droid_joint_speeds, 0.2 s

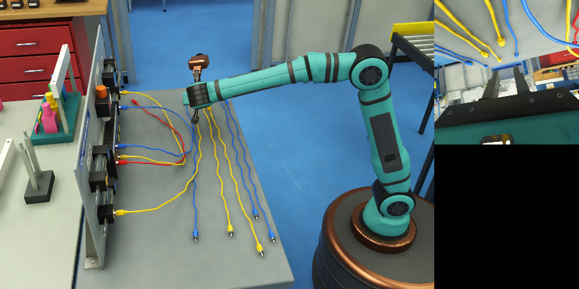R joints -2 17 91 -58 70 99, 861 -148 936, 20 -79 -58, 97 24 0, 30. Camera 617 1256 1803, 9 -79 -61, -99 -11 0

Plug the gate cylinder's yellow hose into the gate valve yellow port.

[0.00, 0.01, 0.00, 0.00, 0.01, 0.02, 0.73]
